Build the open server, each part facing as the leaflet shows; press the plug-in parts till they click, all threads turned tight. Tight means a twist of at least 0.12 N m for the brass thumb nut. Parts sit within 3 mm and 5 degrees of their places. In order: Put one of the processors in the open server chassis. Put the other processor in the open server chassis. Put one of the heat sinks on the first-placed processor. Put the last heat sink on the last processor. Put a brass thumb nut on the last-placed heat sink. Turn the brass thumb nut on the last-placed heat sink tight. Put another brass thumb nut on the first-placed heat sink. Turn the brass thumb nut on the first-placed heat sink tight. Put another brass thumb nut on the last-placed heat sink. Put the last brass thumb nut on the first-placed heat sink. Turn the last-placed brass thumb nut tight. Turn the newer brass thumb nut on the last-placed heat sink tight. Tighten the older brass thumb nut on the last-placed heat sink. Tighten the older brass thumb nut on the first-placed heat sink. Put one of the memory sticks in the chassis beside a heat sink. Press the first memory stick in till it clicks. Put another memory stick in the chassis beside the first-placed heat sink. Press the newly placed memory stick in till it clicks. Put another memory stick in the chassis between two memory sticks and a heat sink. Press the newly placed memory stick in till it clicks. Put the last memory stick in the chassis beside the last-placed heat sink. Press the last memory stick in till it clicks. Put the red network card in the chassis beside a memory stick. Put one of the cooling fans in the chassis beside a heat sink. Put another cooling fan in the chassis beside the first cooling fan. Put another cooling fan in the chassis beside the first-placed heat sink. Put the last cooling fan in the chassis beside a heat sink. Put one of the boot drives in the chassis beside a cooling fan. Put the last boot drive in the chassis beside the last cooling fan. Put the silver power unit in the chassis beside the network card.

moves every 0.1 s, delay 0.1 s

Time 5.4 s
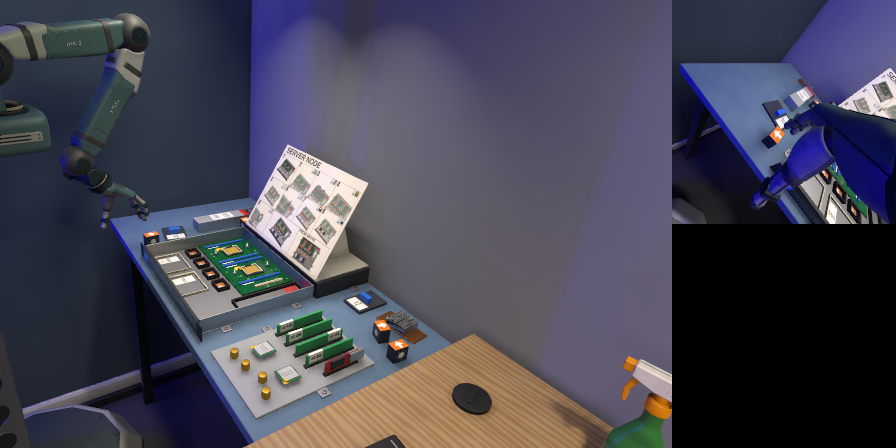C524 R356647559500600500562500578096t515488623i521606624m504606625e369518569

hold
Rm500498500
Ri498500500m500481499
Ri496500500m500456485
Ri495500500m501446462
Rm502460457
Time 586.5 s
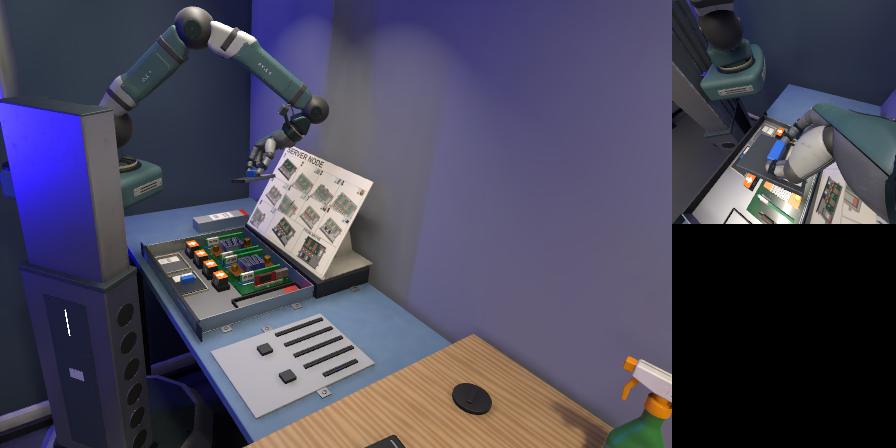C524 R452602551469574440424519563017t517525624i514570625m507545563e418513555

R488554503508490508500
R492555502506493506500
R494555502504495504500
R496555501503497503500
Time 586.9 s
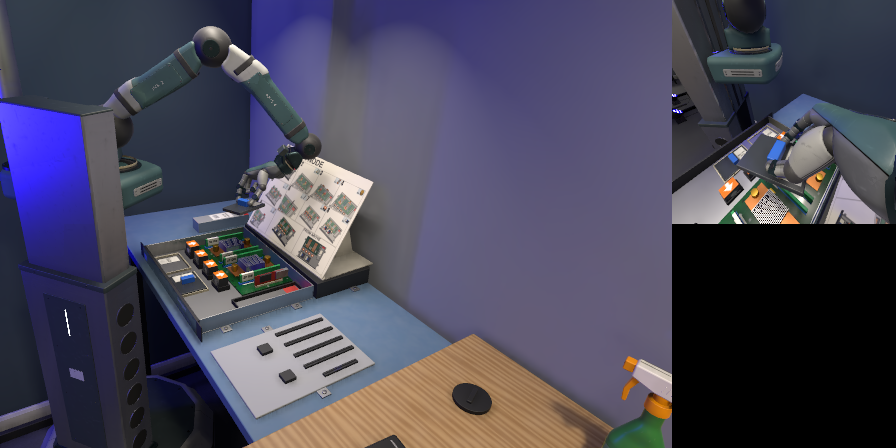C524 R447626552469577444415503552017t517525624i514570625m507545563e429526559

R497554500502498502500t500525492
R498548500
R499539500501499499500
R500522500
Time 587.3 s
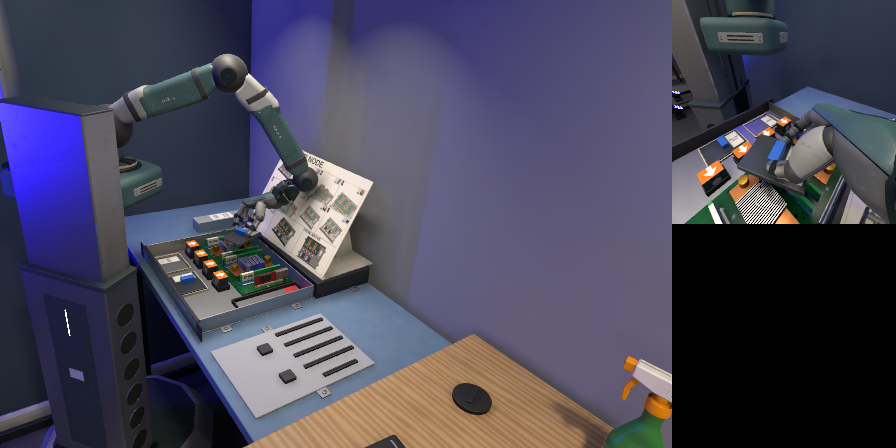C524 R446648553468577445413500550017t516525624i514570625m507545563e436540560

R500507500
hold
R500499500
hold
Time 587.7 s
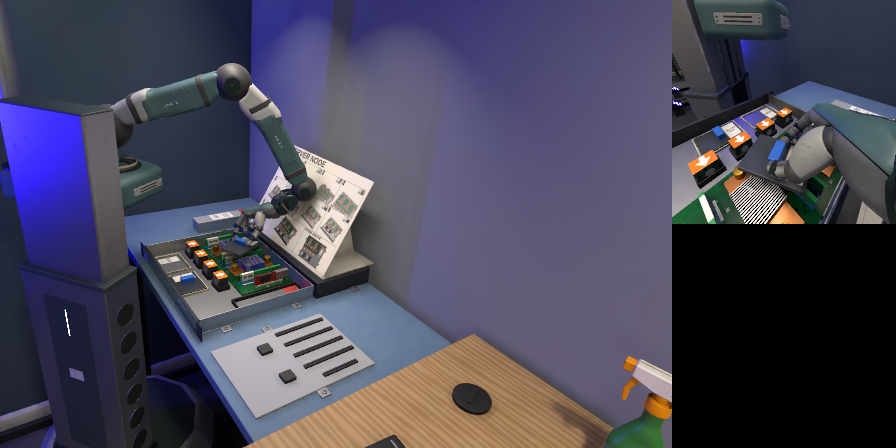C524 R446652553469578445413500550017t515525624i514570625m507545563e437541560

hold
hold
R493500499
R487500499
R484499499500499500500
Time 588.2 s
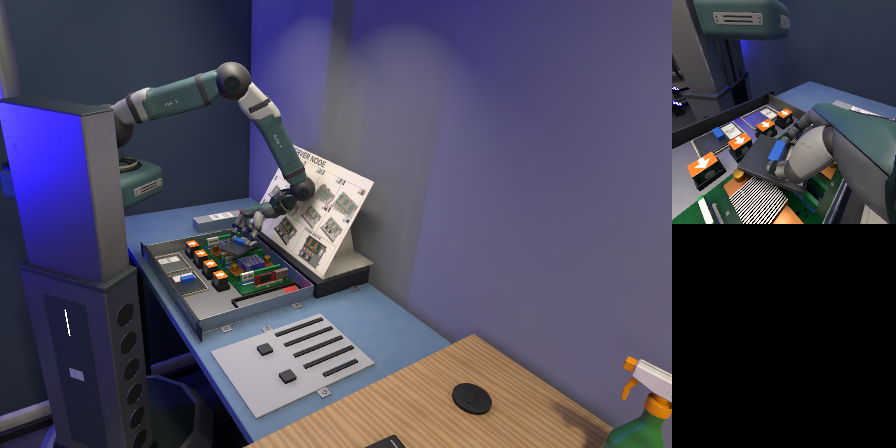C524 R443652553469578445413500549017t515525624i514570625m507545563e436540560

R485499498
R491499498
hold
R500500500
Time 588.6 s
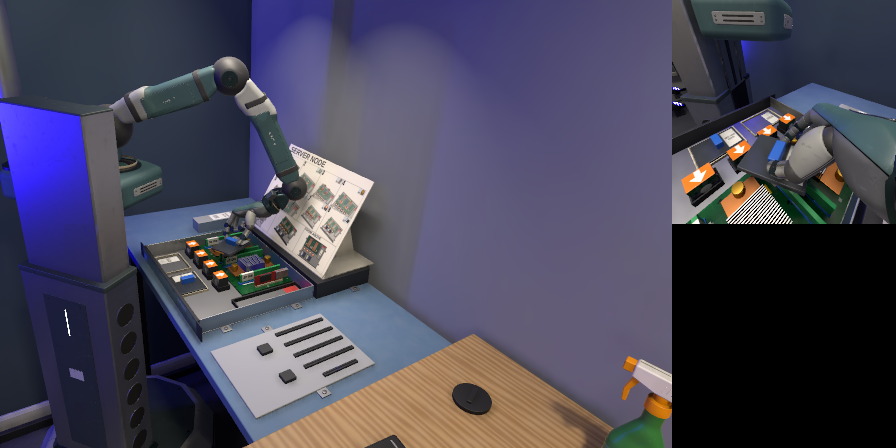C524 R439652552469578445413500549017t515525624i514570625m507545563e435538561

hold
hold
B498500506
B494500516
B490500529
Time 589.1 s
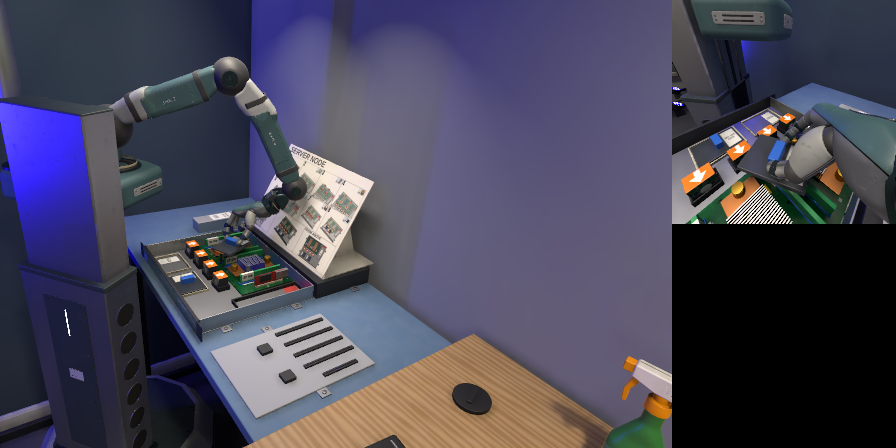C524 R438652553470578445412500548017t515525624i514570625m507545563e434538561

B486499540
B482499550
R500499501 B479499558
B477499565
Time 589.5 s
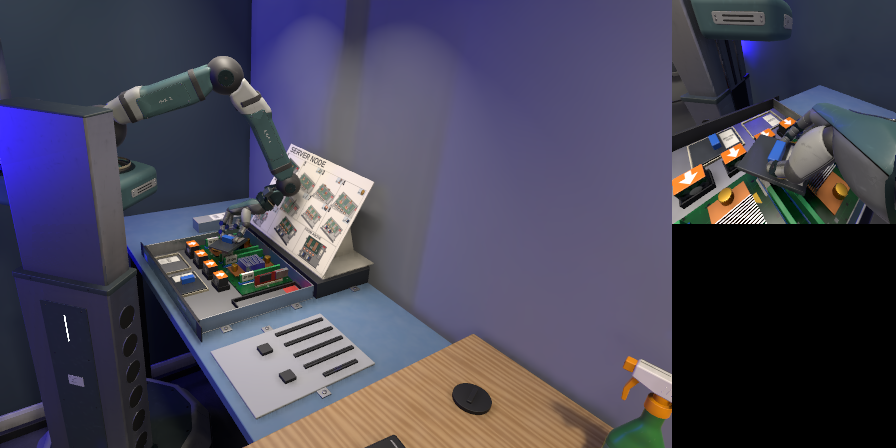C524 R433652558479578441406500534017t515525624i514570625m507545563e428538565

B475498572
B473498576
R499500500 B472498578
B472498578
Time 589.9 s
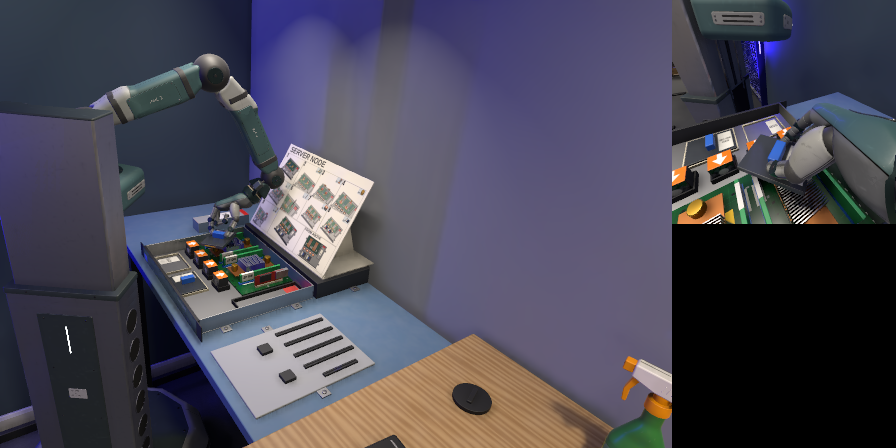C524 R423652563493578438401500512017t515525624i514570625m507545563e416538570

B472498578
B473498575
B475498570
B477498563
